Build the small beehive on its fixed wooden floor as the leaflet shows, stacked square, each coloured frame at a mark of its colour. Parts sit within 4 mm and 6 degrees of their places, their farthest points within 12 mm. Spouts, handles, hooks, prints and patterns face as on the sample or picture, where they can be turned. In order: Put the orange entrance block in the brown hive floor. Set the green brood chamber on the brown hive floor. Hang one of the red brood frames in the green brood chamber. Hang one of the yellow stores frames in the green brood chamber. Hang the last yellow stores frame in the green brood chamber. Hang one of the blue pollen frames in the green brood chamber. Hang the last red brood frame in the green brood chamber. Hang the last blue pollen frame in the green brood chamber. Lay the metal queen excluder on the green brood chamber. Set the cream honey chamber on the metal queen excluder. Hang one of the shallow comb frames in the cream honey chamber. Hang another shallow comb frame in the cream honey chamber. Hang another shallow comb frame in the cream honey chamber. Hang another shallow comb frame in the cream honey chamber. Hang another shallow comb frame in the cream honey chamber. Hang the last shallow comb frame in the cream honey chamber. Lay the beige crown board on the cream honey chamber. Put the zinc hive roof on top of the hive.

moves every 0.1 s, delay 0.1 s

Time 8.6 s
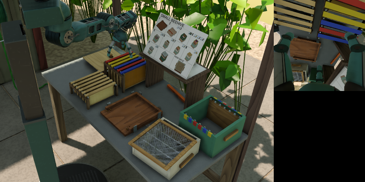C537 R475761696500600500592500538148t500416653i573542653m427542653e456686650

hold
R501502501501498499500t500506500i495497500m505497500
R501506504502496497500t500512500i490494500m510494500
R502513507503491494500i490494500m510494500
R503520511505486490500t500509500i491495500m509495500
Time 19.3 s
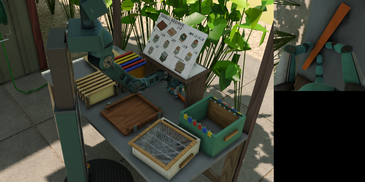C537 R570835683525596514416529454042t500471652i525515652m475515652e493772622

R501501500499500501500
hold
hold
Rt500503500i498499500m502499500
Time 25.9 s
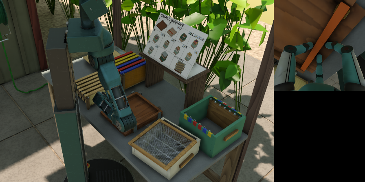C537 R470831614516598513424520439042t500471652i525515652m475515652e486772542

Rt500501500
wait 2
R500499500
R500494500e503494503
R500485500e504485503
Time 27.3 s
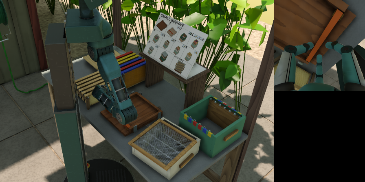C537 R470819614516598513424521439041t500472652i525515653m475515652e487760543

hold
R504498500500504499500t500495501i503502500m497502500
R509495500499508499500t500490501i508505500m492505500
R518491499498515498500t500487500i511506500m490506500
R526487498497521497500
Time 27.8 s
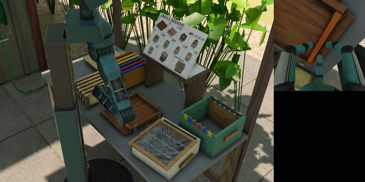C537 R472818614517598512421521443048t500468653i528516653m472516653e483760541

R532485497496524497500
R535484496496525498500
R538484495497526498500
R542483494497527498500
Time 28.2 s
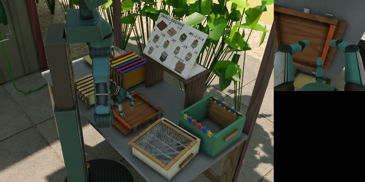C537 R484812612522598500407521469066t500458652i536521653m464521653e455766541

R546482491498528499500
R549483487500528500500
R552483484502528501500
R554484480503527502500
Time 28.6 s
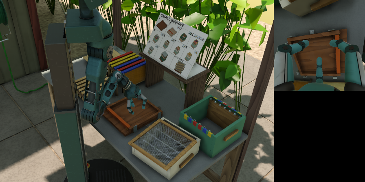C537 R502805608520597490402521506067t500458652i536521653m464521653e440774562

R554485478505526501500
R553486475506525501500
R552487474507524501500
R552488473508523500500
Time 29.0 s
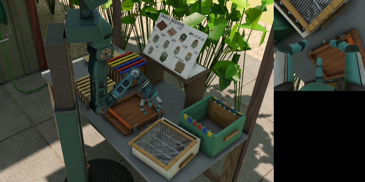C537 R524799599514599491411517543067t500458652i536521653m464521653e451778583

R552489474508523500500
R552489474508523500500
R552490474508523500500
R552492473507523500500
